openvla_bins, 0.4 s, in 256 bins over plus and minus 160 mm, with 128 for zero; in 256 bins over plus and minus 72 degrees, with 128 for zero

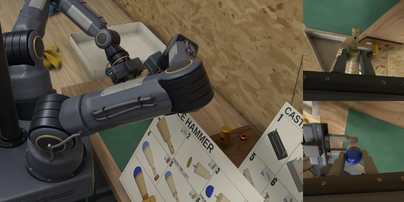R -5 -46 1390, -39 41 82, 59 80 -12, 34. L -33 -18 1445, 51 84 -19, 77 -34 54, 26. Base. Camera 917, 2 -83 -56

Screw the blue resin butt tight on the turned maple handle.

128 128 128 93 165 202 64 128 128 128 128 128 128 0 128 128 128
